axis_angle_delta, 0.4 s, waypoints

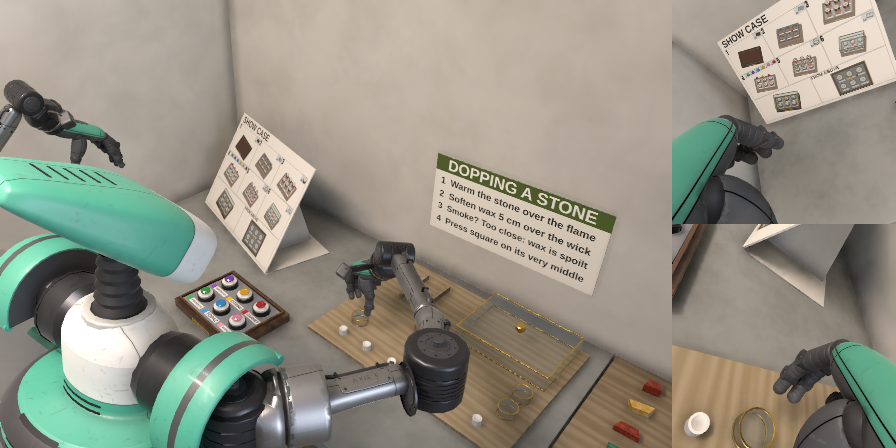R 579 -75 66, 0 0 -100, 51 86 0, 49, tips 15 15 124, 24 78 125, 6 79 125, -10 40 66, -21 39 60. L 331 462 325, 0 0 -100, -100 0 0, 96, tips 15 12 123, 21 -106 124, 4 -106 125, -13 -107 122, -28 -104 102. Base. Camera -309 -637 932, 69 49 -53, 59 -81 1

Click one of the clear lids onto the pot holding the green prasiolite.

right position: -0.1 0.0 -2.7; gripper: 4.5; thumb: 0.0 0.3 0.0; index: 0.0 -0.3 0.0; middle: 0.0 -0.3 0.0; ring: 0.0 0.0 0.0; little: 0.0 0.0 0.0
left position: 0.0 0.0 0.0
base: 0.0 0.0 0.0
